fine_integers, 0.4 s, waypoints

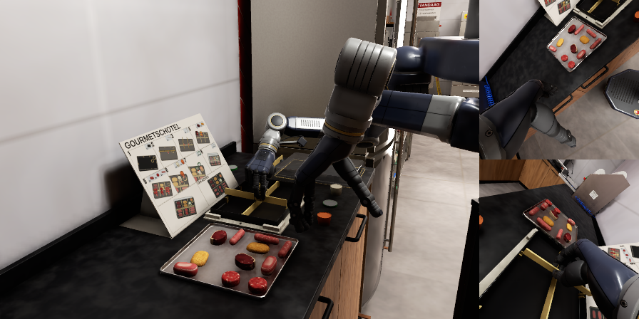R 441 -332 60, 11 11 -99, 47 87 15, 0, tips 15 40 124, 24 53 125, 7 53 126, -10 40 58, -20 38 54. L 380 231 262, -30 22 -93, -76 53 37, 96, tips 15 12 123, 21 -106 124, 4 -106 125, -13 -107 122, -28 -104 102. Base. Camera 567 792 549, -5 -95 -31, -100 6 -3
44113,-33169,6018,7569,29572,2045,0,1515,4012,12409,2392,5309,12502,673,5265,12566,-953,4049,5781,-2028,3792,5396,38017,23136,26249,13520,-25967,-5087,9600,1505,1201,12308,2108,-10567,12423,400,-10621,12530,-1253,-10690,12154,-2813,-10438,10221,0,0,0

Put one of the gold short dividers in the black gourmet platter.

43904,-33039,5466,7560,29524,2007,0,1692,5808,11675,2187,4597,12240,549,4265,12059,-974,4080,5729,-1983,3853,5447,38034,23138,26241,13519,-25965,-5094,9600,1505,1201,12308,2108,-10567,12423,400,-10621,12530,-1253,-10690,12154,-2813,-10438,10221,9,-5,1
